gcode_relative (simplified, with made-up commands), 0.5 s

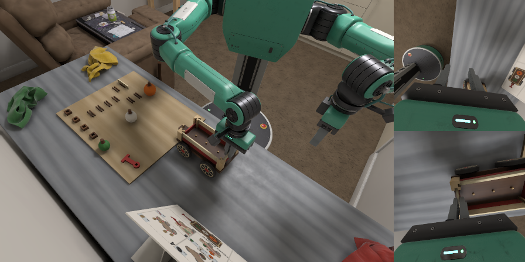R 680 41 97, -1 1 -100, -36 -93 0, 4. L 620 266 229, 1 -2 -100, 93 -37 1, 46. Camera 1125 46 724, -61 -17 -78, -34 94 6

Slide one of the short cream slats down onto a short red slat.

T1 G91 G1 X-0.2 Y0.2 Z0.0 A0.0 B0.0 C0.0 S13.9
